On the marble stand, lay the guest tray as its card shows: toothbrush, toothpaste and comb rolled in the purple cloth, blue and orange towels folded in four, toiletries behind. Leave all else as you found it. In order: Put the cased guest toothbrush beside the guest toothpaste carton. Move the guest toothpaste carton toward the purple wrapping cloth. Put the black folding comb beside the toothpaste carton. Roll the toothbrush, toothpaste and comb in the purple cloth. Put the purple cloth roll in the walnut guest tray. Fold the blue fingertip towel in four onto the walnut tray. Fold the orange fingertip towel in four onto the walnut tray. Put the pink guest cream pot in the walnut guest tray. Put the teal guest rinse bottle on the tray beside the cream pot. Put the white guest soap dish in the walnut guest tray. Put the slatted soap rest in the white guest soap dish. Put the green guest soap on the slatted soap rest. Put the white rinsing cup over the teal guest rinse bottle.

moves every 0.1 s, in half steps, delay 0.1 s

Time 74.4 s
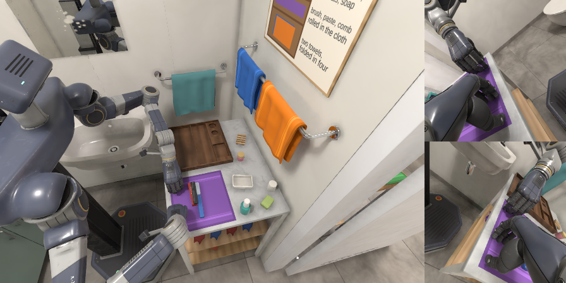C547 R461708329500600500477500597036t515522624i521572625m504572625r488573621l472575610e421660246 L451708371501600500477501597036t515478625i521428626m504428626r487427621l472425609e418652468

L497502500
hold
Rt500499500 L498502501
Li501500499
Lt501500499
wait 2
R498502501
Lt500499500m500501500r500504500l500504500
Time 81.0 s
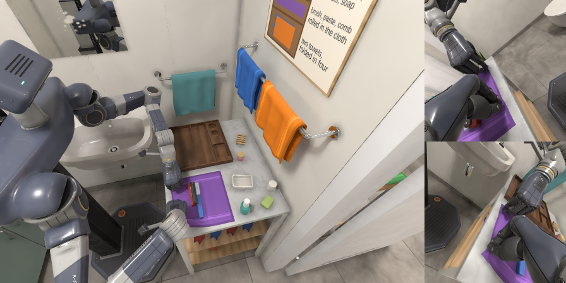C547 R460703332500600500477500597000t514542625i520548625m504549626r488547622l472549610e424659246 L452703367500600500477500597000t514458625i521448626m504450626r487451622l473448609e422650466

L498494501t501498499
Li500502499
Lm500501499
Lt501497498i500502499
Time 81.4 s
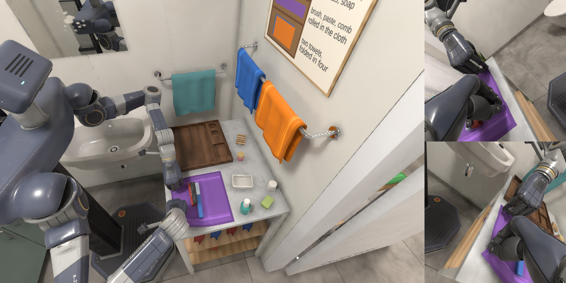C547 R460703332500600500477500597000t514542625i520548625m504549626r488547622l472549610e424658246 L452702367500600500477500597000t514458625i521448626m504450625r487449622l472447610e422650466

Lt501496498i500503499
Lt501495498
Lr500499500
L498500501t501504501i500494501m500493501r500492501l499493501
L498502504t500519501i501479502m499479502r500480501l498482501
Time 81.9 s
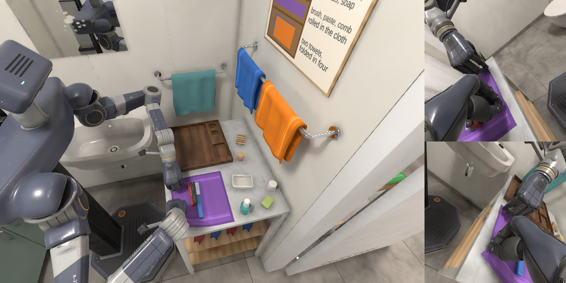C547 R460703332500600500477500597000t514542625i520548625m504549626r488547622l472549610e424658246 L452703367500600500477500597000t514458624i522448626m504449625r487447622l472446610e422650466

L497502505t501524501i501477501m500477502r500478500l500478500
L497502505t500522500i499481499m500479500
L498502507i499490498r500491499l501491499
L496502508r500494499l501493499
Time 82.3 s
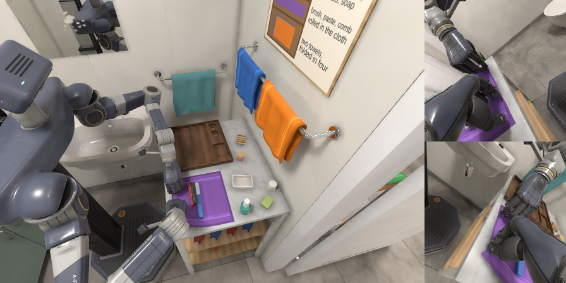C547 R460703332500600500477500597000t514542625i520548625m504549626r488547622l472549610e424658246 L452703368500600500477500597044t515482625i521424626m504423626r487426622l472424610e421650467

L496502508
L498502507r500497500
hold
L497500503
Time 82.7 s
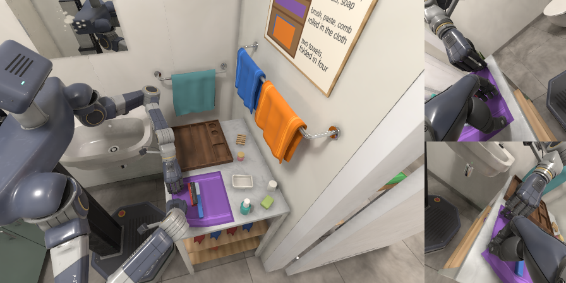C547 R460703332500600500477500597000t514542625i520548625m504549626r488547622l472549610e424658246 L452704370500600500477500597048t515484625i521422626m503421626r487421621l473419609e419651467

L497500503
hold
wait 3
L498502501
L498504501
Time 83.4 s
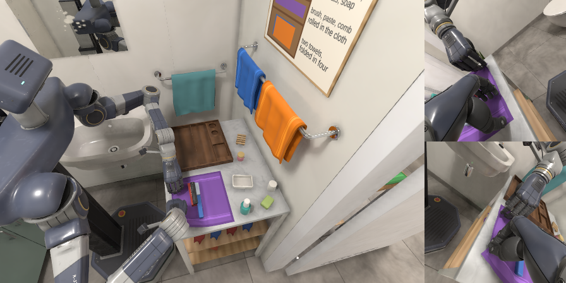C547 R460703332500600500477500597000t514542625i520548625m504549626r488547622l472549610e424658246 L452704370500600500477500597048t515485625i521422626m503421626r487421622l473419609e419651468

L498508501
L497512500
L497514500
L498514501
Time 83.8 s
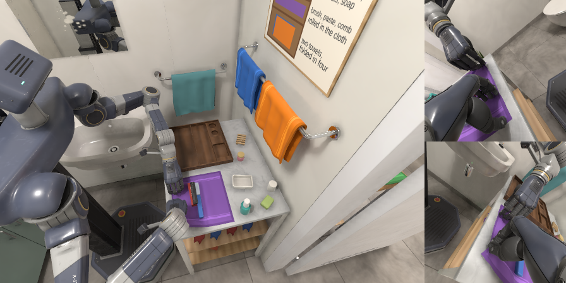C547 R460703332500600500477500597000t514542625i520548625m504549626r488547622l472549610e424658246 L452707370500600500477500597048t515485625i521422626m503421626r487421622l473419609e419652467

L498510501
L498506501
L498506501500502500500m501500500
hold
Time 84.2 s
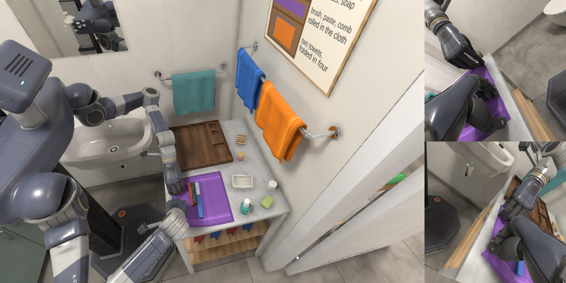C547 R460703332500600500477500597000t514542625i520548625m504549626r488547622l472549610e424658246 L452708370500600500477500597048t515485625i521422625m504422625r487421622l473419609e418653467

hold
Lm500499500
Li499499500
Lt500495500i500505500m500505500r500505500l500505500
L497504500m500505500
L499504498r500505500l500505500
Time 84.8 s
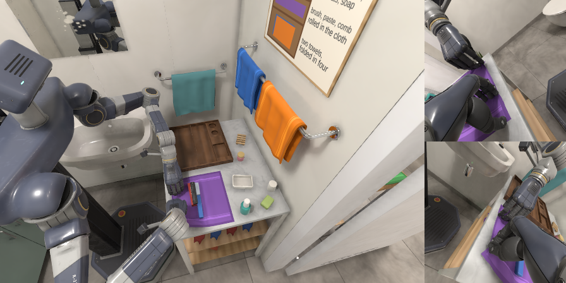C547 R460703332500600500477500597000t514542625i520548625m504549626r488547622l472549610e424658246 L452708370500600500477500597044t515483625i521425625m504425625r487424622l473423609e418653467

L499504496t500495500i500505500m500505500r500505500l500505500e507494497
L499504496t500495500i500505500m500505500r500505500l500505500
Lt500494500i500505500r500505500l500505500
L499504498t500493500i500506500m500505500r500505500l500505500
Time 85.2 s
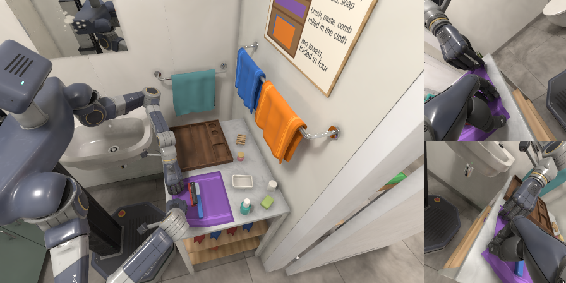C547 R460703332500600500477500597000t514542625i520548625m504549626r488547622l472549610e424658246 L452708369500600500477500597036t515481625i521429626m504431625r487430622l472429609e420652467

L499504496i500506500m500505500r500505500l500505500
L499506496t500492499i500506500m500505500r500505500l500505500
L499506496t500492499i500506500m500505500r500505500l500505500
Lt500492499i500506499m500505500r500505500l500505500
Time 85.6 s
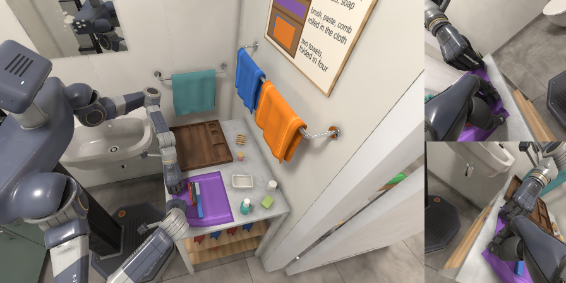C547 R460703332500600500477500597000t514542625i520548625m504549626r488547622l472549610e424658246 L452708368500600500477500597024t515475625i521436626m504437625r487436622l472435609e420652466

L499506498t500494500i500506500m500505500r500505500l500505500
L499504498t500496500i500506500m500505500r500505500l500505500
L499504498t500495500i500505500m500505500r500505500l500505500
L499506498t500494500i500507500m500505500r500505500l500505500
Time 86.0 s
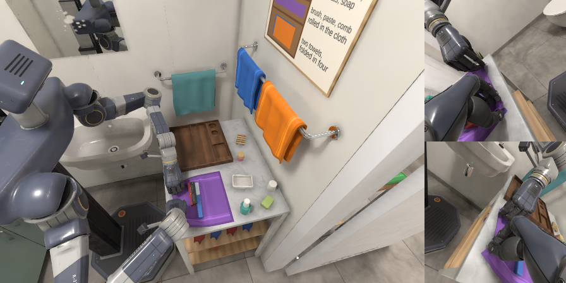C547 R460703332500600500477500597000t514542625i520548625m504549626r488547622l472549610e424658246 L452708367500600500477500597012t515469625i521441626m504443625r487443622l472441609e421652465

L499506498t500495500i500507500m500505500r500505500l500505500
L497506500t500494500i500507500m500505500r500505500l500505500
L497506500t500494500i500508498m500505500r500506500l500505500
L497506500t500494500i500507498m500505500r500506500l501505500
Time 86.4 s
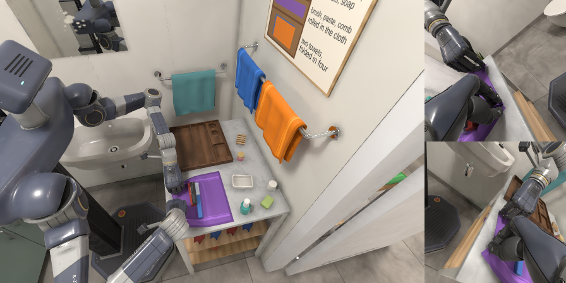C547 R460703332500600500477500597000t514542625i520548625m504549626r488547622l472549610e424658246 L453708366500600499477501597000t515463625i522448626m504449625r487449622l472447609e422653465

L499506498t500494500m500505500
L500506497t500492499
L500506497t501490499i499503499
L499506496t501492498i499502499m500502499
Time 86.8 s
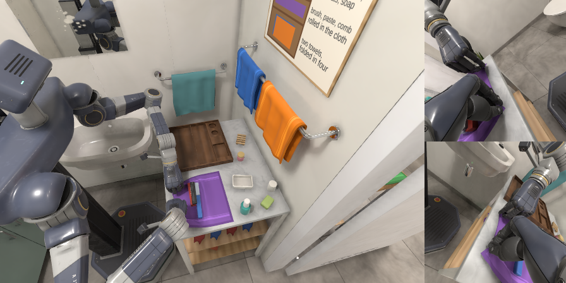C547 R460703332500600500477500597000t514542625i520548625m504549626r488547622l472549610e424658246 L453707366500600500477500597000t515463626i522450625m504452626r487453622l473451609e422652464

L499506496t501487496i499505498m500503498
L499508496t501482495i499507497m500504498
hold
hold
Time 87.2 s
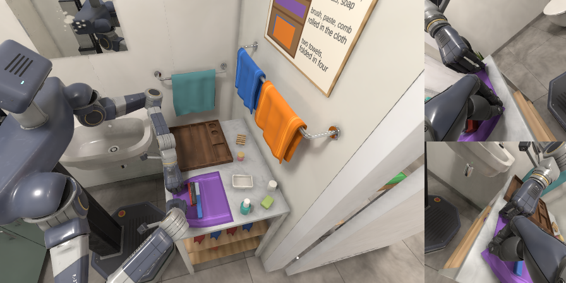C547 R460703332500600500477500597000t514542625i520548625m504549626r488547622l472549610e424658246 L453707365500600500477500597000t514464627i521452625m504453626r487453622l473451609e423652463

hold
hold
hold
hold
